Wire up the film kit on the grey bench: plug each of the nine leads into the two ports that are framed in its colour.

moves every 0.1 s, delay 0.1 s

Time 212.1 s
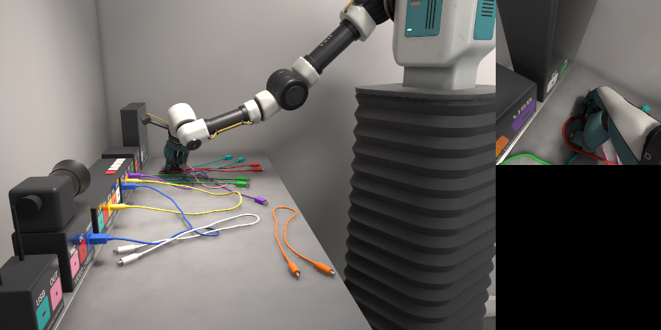C516 R435589551476597498489500599003t518533606i518560608m506543574r490540566l479539559e528523534

Rt500503500i501495500
Rt500503500i501495500
Rt500503500i501495500
Rt500503500i500495499
Rt500503500i500495499
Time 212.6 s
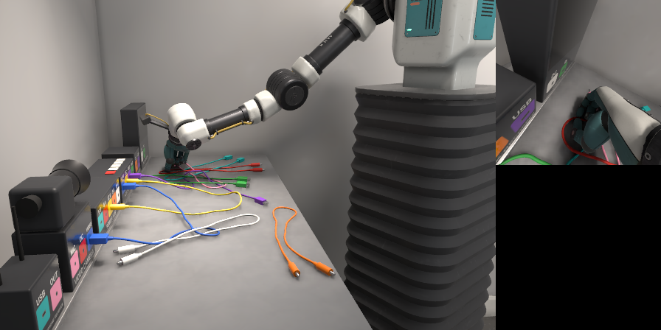C516 R435589551476597498489499599000t518536606i519553608m506543574r490540566l479539559e528523534

Rt500503500
Rt500504500i501496499
Rt500505497i501494496m500501500
Rt502518488i504483486m500500498r500500498l500500498
Rt505528477i507474475m500500497r500500497
Rt506531473i508472471m500500497l501500497
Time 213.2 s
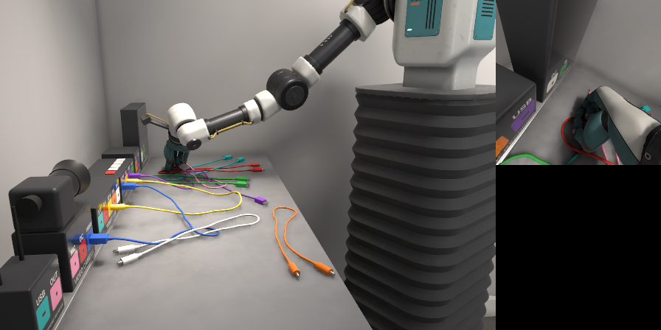C516 R435589551476597498489499599000t518538606i519551608m506543572r490540564l478539558e528523534

R501497500m500500497r500500497
R501494500m500500497r500500497l501501498
R501489500m500500497l501501498
R502485500t505528476i507473474m500500497r500500497l500500498
R502481500t504525480i506475478m500500497l500500498
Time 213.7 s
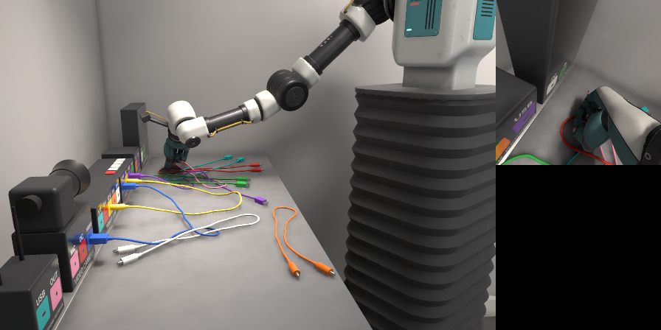C516 R435586551476597498489500599000t518540606i519552608m506543568r491540561l479540554e529524536

R502479500t503521484i505478482m500500497r500500497l500500498
R501480500t502518488i504481486m500500497l500501498
R501485500t502516489i504482487m500500497r500501497l500501498
R501491500m500501498
Rt502517488r499501499l500501499
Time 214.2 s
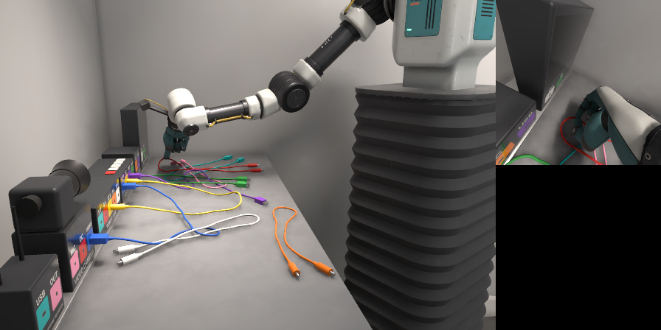C516 R435578551476597498489499599000t518539607i519551609m506544563r491541557l479541551e530524538

Rm500502499r499502499
hold
R502496499500499500500
R502491498500497500500r500501500
R503483498500495500500
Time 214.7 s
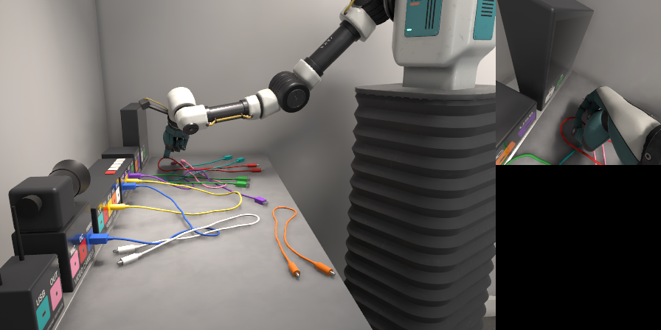C516 R435577550476597498487499599000t518539607i519551609m506545562r490543556l478542551e530525539

R504471496500492500500
R505462494500488500500
R505455493500486500500t503519487i505482485
R506453492500485500500t503522484i505479482
R506452492500485500500t504525481i506477479
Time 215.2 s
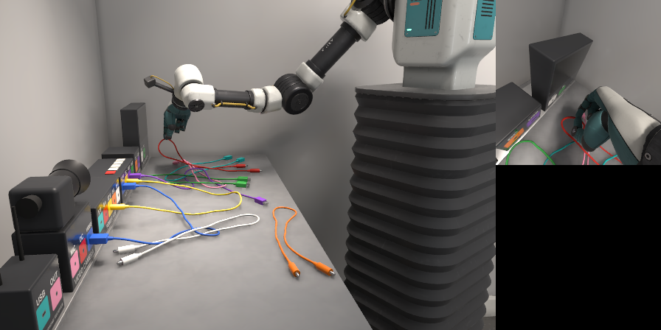C516 R437558547477597493466499594000t518539607i519551609m506545562r490543556l478542551e533527549

R505452491500485500500t505528477i507475475
R505453491499484500500t505530474i507473472
R506454491499483499500
R506455491500480499500t504526478i506475476m500500499r500501498l500501499
R506456491500478500500t504523482i506477480m500501498l500501498
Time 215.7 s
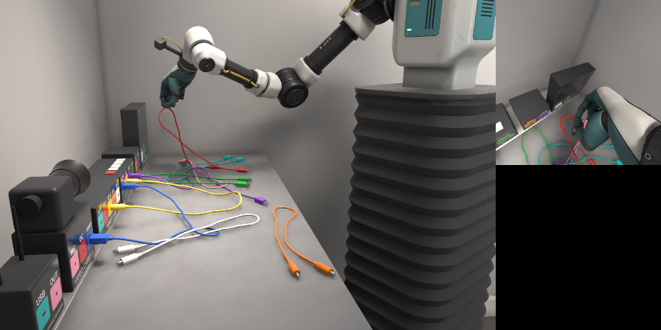C516 R440534542481597485439500579000t518540607i519552609m506546562r490543556l478542551e531522560

R506457490500476500500t503519486i505480484
R507457489500475500500m501500500l500499500
R507459489499475500500i505481484m500499501l500500501
R506461489499476500500t503520485i505480483r500500501
R506463490499478500500t504523482i506477480
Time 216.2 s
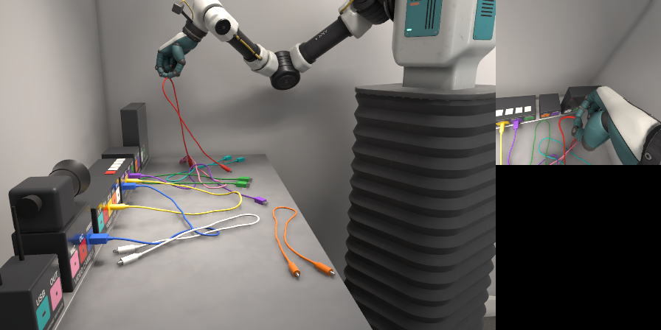C516 R443513537489597479410500544000t518539607i519551609m506545561r490544554l478542550e527507577

R505466490500481500500t505526478i507475476m500500501l501500501
R504470491500483500500t505529475i507473473
R504471491499483500500
R504471492499484500500t504525479i506476477
R504472493499484500500t503521483i505478481m500500499r499500499l500500499
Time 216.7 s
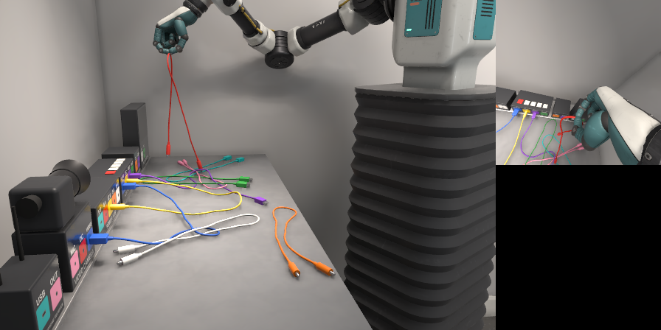C516 R445497532497597476401500512000t518540607i519551609m506545562r490544555l478542551e525493586

R503474493500485500500t503520485i505479483
R503476493500486500500t502517488i504482486
R503482493500489500500m500500501
R502487495500493500500r500500501l500500501
R501492498
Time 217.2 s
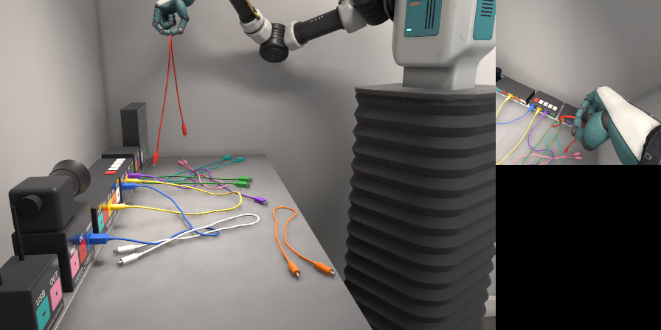C516 R447487530503597476401500490000t518539608i519551609m506545562r489543555l478542550e521490582

R501496499
hold
hold
hold
hold
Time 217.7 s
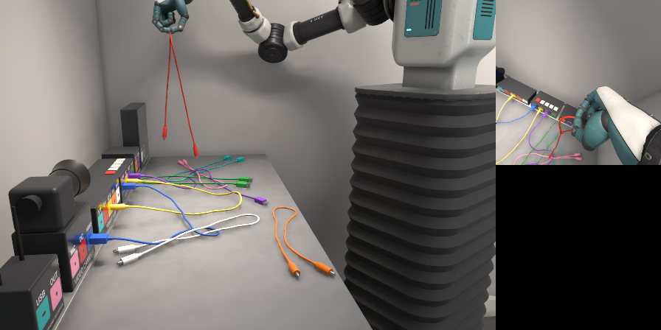C516 R447486530503597476401500489000t518539608i519551609m506545562r490543556l477542551e521490582

hold
hold
hold
hold
hold
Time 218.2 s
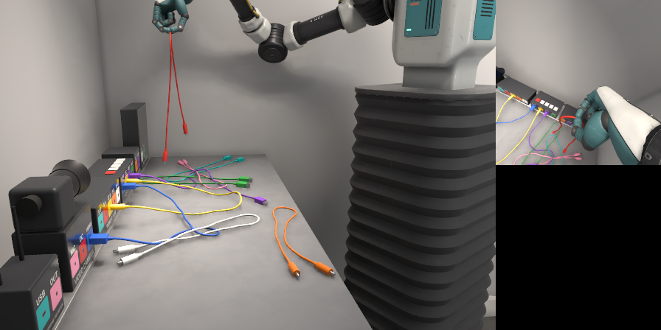C516 R447486530503597476401500489000t518539608i519551609m506545562r490543556l477542551e521490582

hold
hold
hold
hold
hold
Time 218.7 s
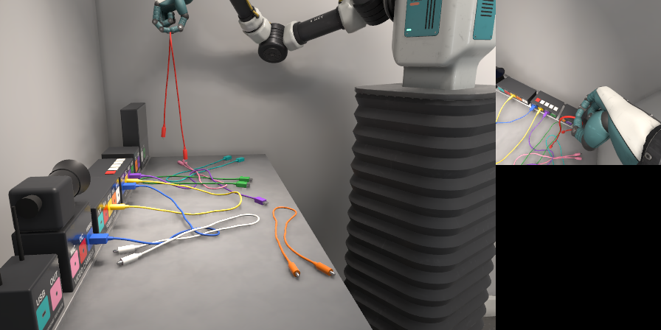C516 R447486530503597476401500490000t518539608i519551609m506545562r490543556l477542551e521490582

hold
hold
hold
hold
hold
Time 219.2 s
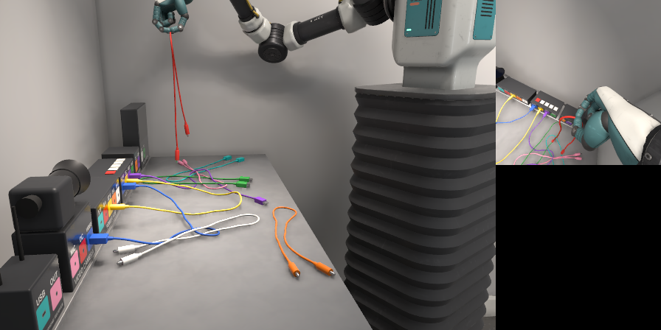C516 R447486530503597476401500490000t518539608i519551609m506545562r490543556l477542551e521490582

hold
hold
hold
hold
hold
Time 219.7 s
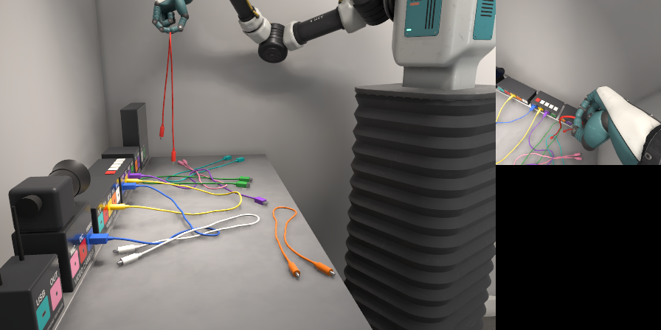C516 R447486529503597476401500489000t518539608i519551609m506545562r490543556l477542551e521490582

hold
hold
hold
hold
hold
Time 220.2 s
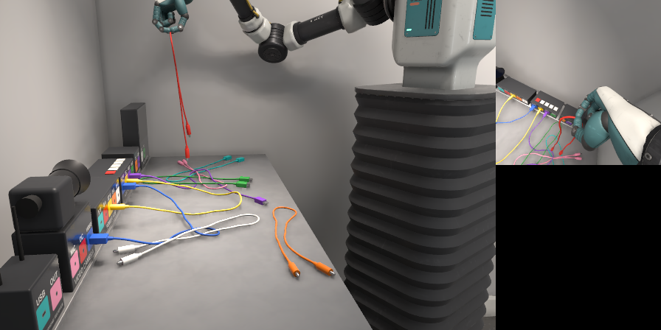C516 R447486529503597476401500489000t518539608i519551609m506545562r490543556l477542551e521490582

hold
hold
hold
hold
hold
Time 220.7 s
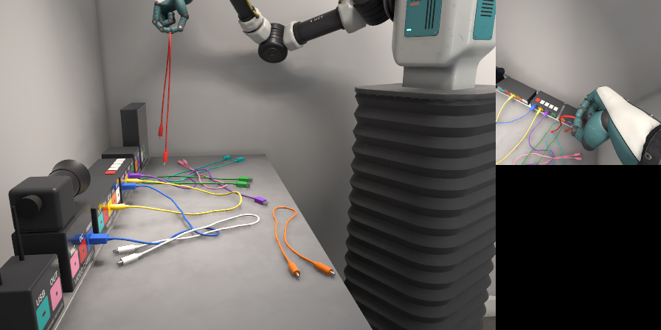C516 R447486529503597476401500489000t518539608i519551609m506545562r490543556l477542551e521490582

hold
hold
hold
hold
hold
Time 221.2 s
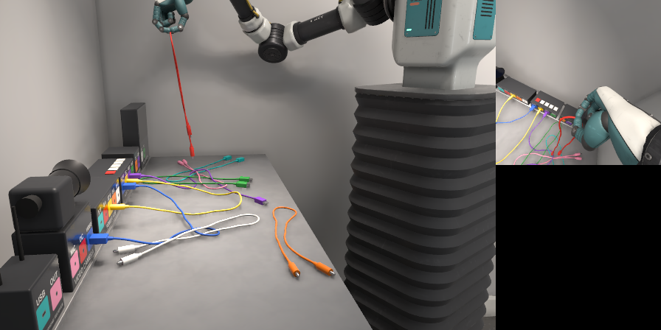C516 R447486529503597476401500489000t518539608i519551609m506545562r490543556l477542551e521490582

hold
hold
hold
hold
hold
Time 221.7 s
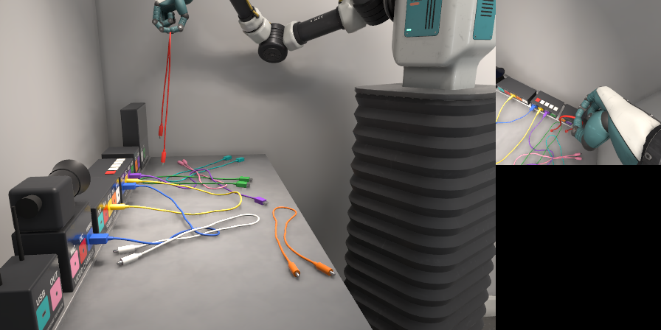C516 R447486530503597476401500489000t518539608i519551609m506545562r490543556l477542551e521490582

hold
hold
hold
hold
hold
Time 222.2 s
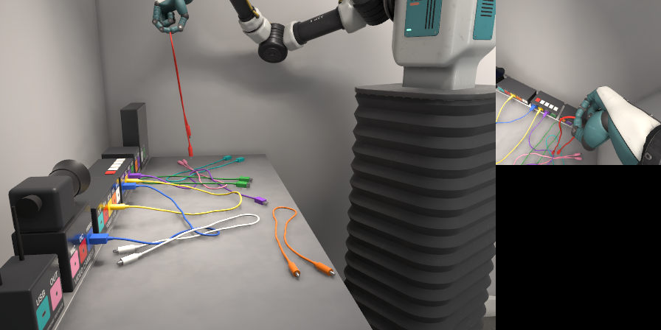C516 R447486529503597476401500489000t518539608i519551609m506545562r490543556l477542551e521490582

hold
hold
B500501500
B502505500
B505512500
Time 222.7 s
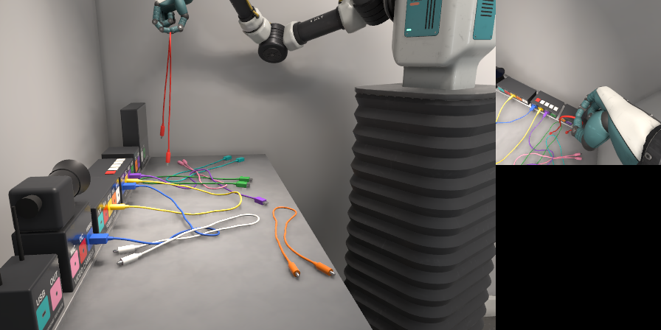C516 R447486529503597476401500490000t518539608i519551609m506545562r490543556l477542551e521490581

B508519500
B511526500
B514533500
B516539500
B518545500
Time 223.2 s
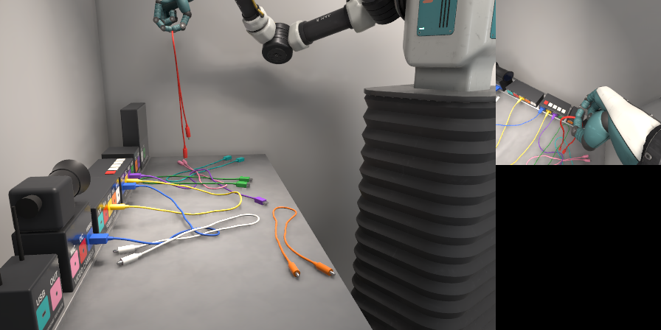C516 R452486510503597476401500489000t518539608i519551609m506545562r490543556l477542551e525490565

B521550500
B523555500
B524559501
B525561501
B526563500
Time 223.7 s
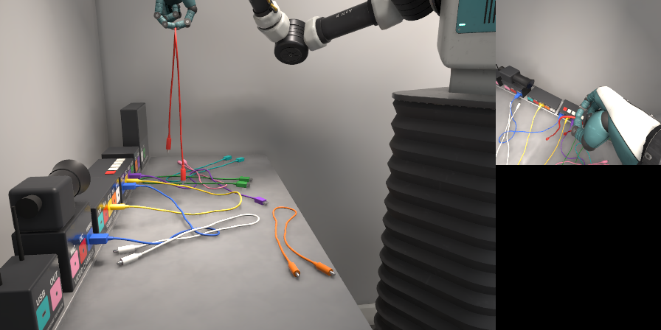C516 R460486480503597476401500489000t518539608i519551609m506545562r490543556l477542551e534490532

B526564500
B526564500
B526564500
B526563500
B525561500
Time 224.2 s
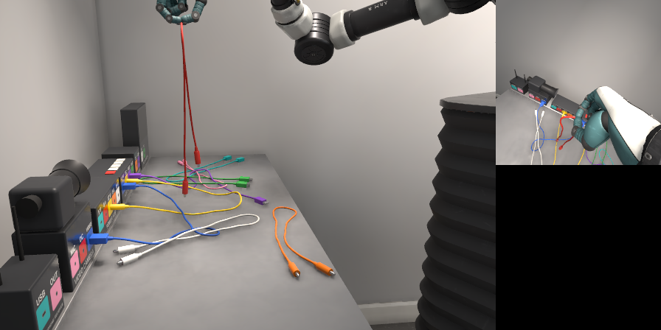C516 R469486443503597476401500489000t518539608i519551609m506545562r490543556l477542551e543490496

B524559500
B523555500
B521550500
B519545501
B516541501
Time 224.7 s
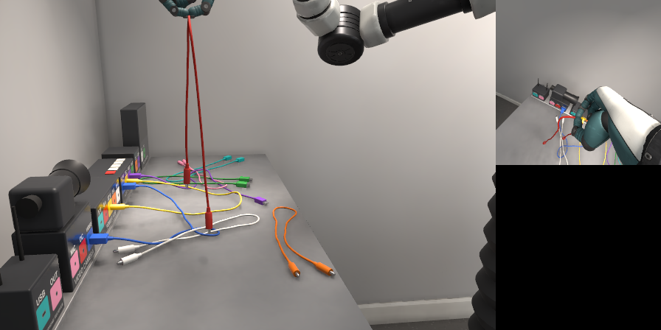C516 R477486412503597476401500489000t518539608i519551609m506545562r490543556l477542551e551489465

B514534500
B511527500
B508520500
R501499501 B505513500
B503506500
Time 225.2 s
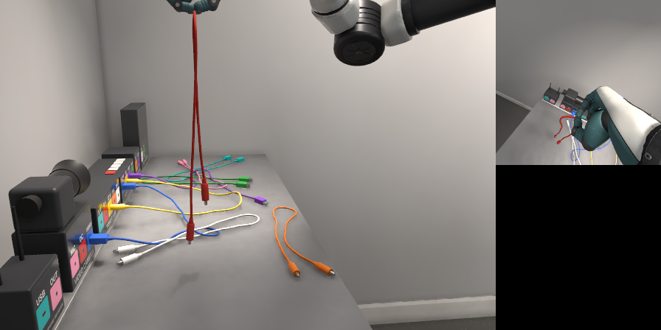C516 R481486397503597476401500489000t518539608i519551609m506545562r490543556l477542551e555489451

hold
hold
hold
hold
hold
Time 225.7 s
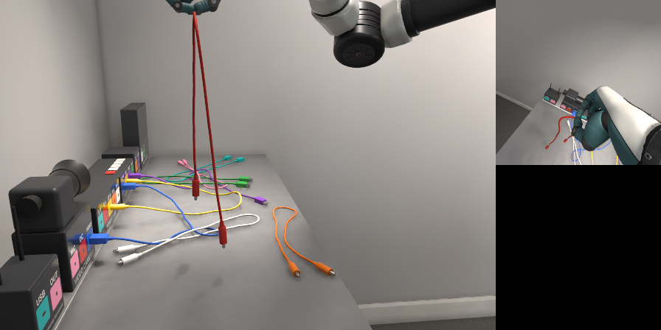C516 R481486397503597476401500489000t518539608i519551609m506545562r490543556l477542551e555490450

hold
hold
hold
hold
hold
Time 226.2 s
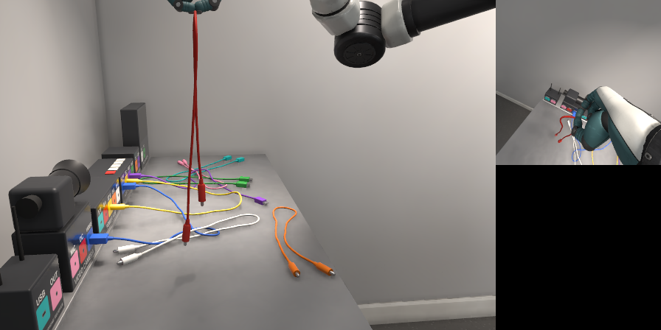C516 R481486397503597476401500489000t518539608i519551609m506545562r490543556l477542551e555490450

hold
hold
R497498494501498500500
R493499488501496501500
R486500479502493501500t503519486i505481484
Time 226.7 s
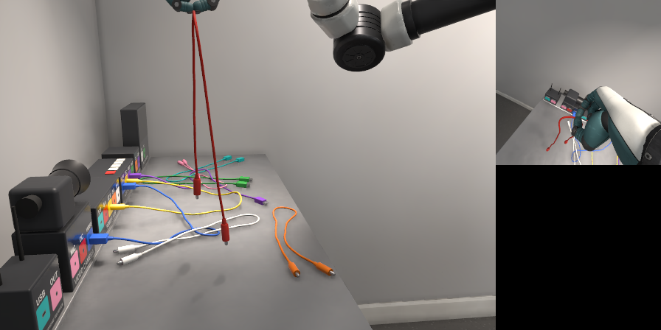C516 R479486395503597476401500486000t518539608i519551609m506545562r490543556l477542551e552494443

R481501473504491501500t502518488i504482486
R478501467505489501500t503519486i505481484
R478501466505488501500t503522483i505478481
R479503467504489502500t504525480i506476478
R480506471504490502500t505528476i507474474
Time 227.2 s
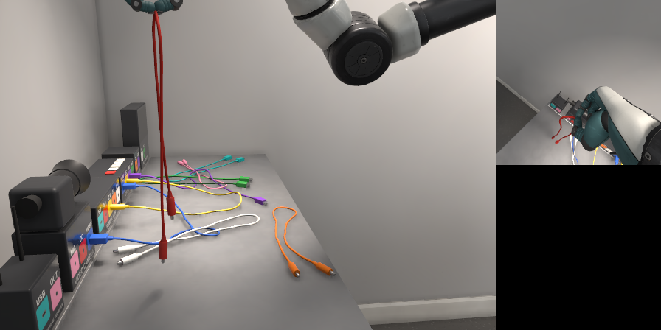C516 R467488379506599484406500467000t518539608i519551609m506545562r490543556l477542551e544495410

R484511477503491502500t505530473i507472471
R489517481502493502500t506532470i508471467
R494523488502496502500t506530472i508471469
R499526493t505528475i507472472
R505528497501499501500t504524480i506474477m500500498r500501499l501500499
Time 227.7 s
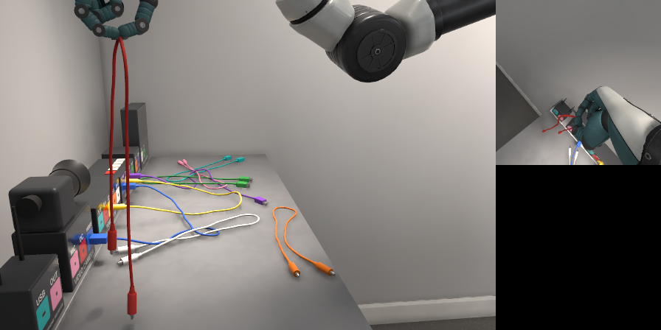C516 R461499371505599489410500457000t518541607i519553609m506545562r490543556l477542551e544497401

R510528499501500501500t503520483i505477481m500501498r500501498l500500498
R517527500t502516487i504480485l500500499
R524528500501501501500t502516488i504481486m500500501r500499500
R531527500l501500501
R535525500501501500500t502519486i504481484
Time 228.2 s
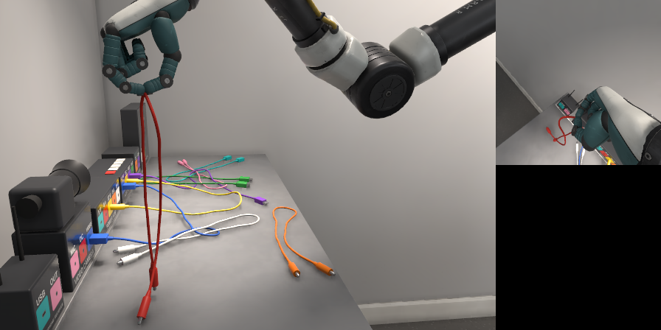C516 R471515370503600491409499458000t518539607i519551609m506546562r490543555l477542550e553512410

R537525501501501500500t503522483i505478481r500500501
R538526500501501500500t504525480i506476478
R537526500t505527477i507474475
R537526500501501500500t505530473i507472471
R537525500t506532470i508471467
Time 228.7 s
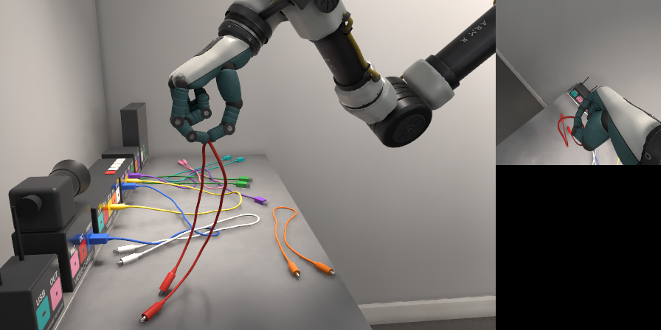C516 R492531371502600493408499460000t518540607i519552609m506546562r490543556l478542550e567525422

R537525500501500500500
R535526500501501500500
R533528499501501500500t506529472i508470469
R530530499502501500500t505525477i507471474m500500499r500501499
R527531500t504522481i506474478m500501498r500501498l500501499
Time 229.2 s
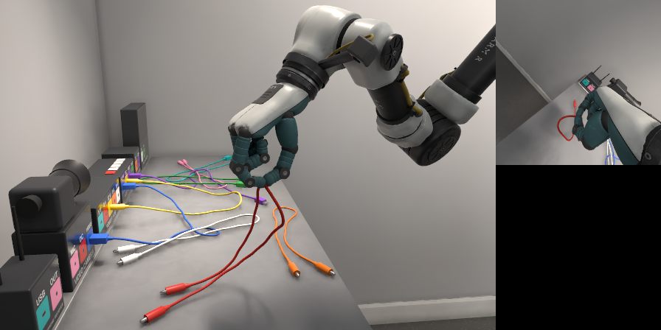C516 R508546371502600495408500461000t518542607i519554609m506546562r490543556l478542550e585536427

R524532500501501500500t503518485i505477483
R523533500502501500500t502515488i504480486l500500499
R523533499502501501500m500499501r499500500l501499500
R523533499m500499502r500500501l501499501
R523533499501501501500
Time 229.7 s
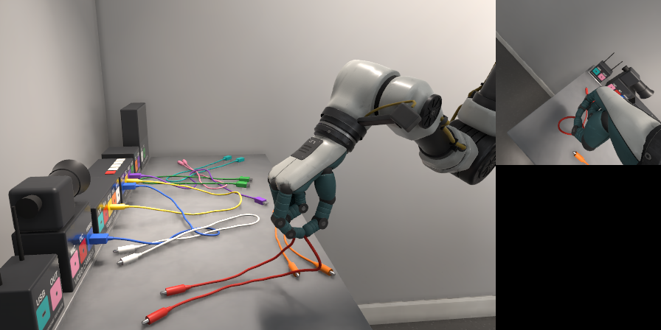C516 R521564371501600497407500463000t518540607i519552609m506546561r490544554l478542549e605543425

R523532500502501500500
R523533500502501500500
R521531499
R519527499501501501500
R516523500r500499500
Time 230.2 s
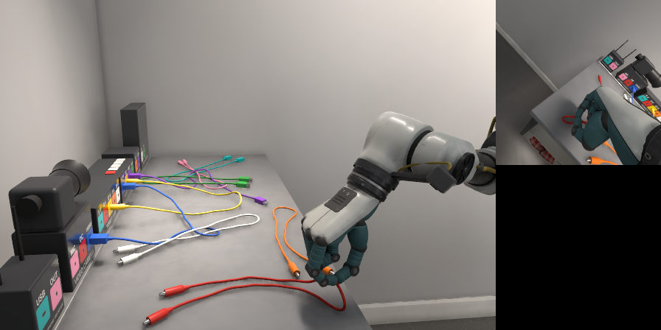C516 R532581372500600500407500464000t518540607i519552609m506546562r490544555l478542550e623546420

R512518500
R509514499
R506510499
R504506499
hold
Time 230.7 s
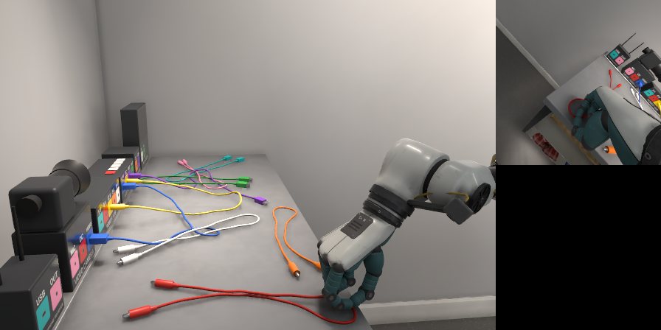C516 R536588372500600500407500464000t518540607i519552609m506546562r490543555l478542550e629546419

hold
hold
hold
hold
R499499499
hold
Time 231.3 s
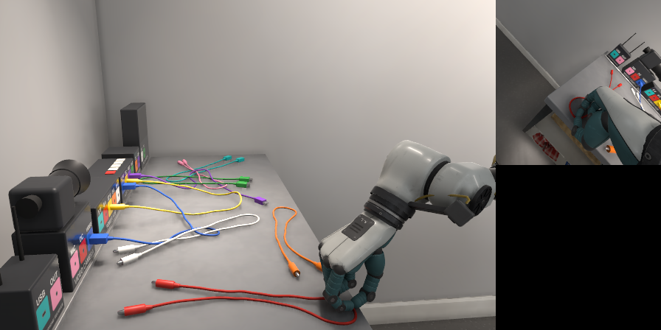C516 R537588372500600500407500464000t518540607i519552609m506546562r490543555l478542550e629546419

hold
hold
Rt502515490i504484488m500499502r500500501l500499501
Rt500505495i501496494m500499505r500499502l500500503
Rt500494498i499509498m500498510r500498506l501497507
Rt500489501i499514499m500499506r500498509l501498508
